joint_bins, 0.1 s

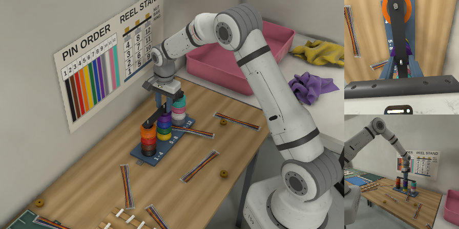R joints 72 42 92 0 46 -108, 243 -559 939, 0 0 -100, 59 -81 0, 32. Torso joints 549. Base. Camera 627 495 1896, -27 -70 -66, -93 36 1

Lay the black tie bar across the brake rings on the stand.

128 128 128 128 128 128 84 128 128 128 128
